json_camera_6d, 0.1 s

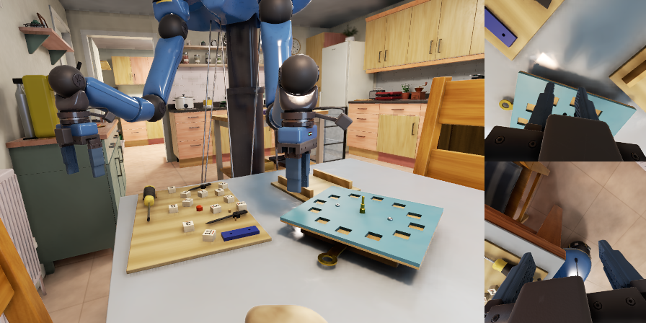R -412 23 676, 4 97 24, -91 -6 42, 94. L 120 47 553, 4 98 21, 57 -19 80, 32. Base. Camera 267, -5 -97 -24
{"right": {"position": [-0.412, 0.023, 0.676], "rotation": [-0.417, 0.234, -0.878, -0.908, -0.060, 0.415], "gripper": 0.094}, "left": {"position": [0.120, 0.047, 0.553], "rotation": [-0.818, -0.084, 0.570, 0.574, -0.195, 0.795], "gripper": 0.032}, "base": [0.000, 0.000, 0.000]}

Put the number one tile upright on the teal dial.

{"right": {"position": [-0.412, 0.023, 0.676], "rotation": [-0.417, 0.234, -0.878, -0.908, -0.060, 0.415], "gripper": 0.094}, "left": {"position": [0.097, 0.047, 0.560], "rotation": [-0.897, -0.054, 0.438, 0.439, -0.197, 0.876], "gripper": 0.032}, "base": [0.000, 0.000, 0.000]}
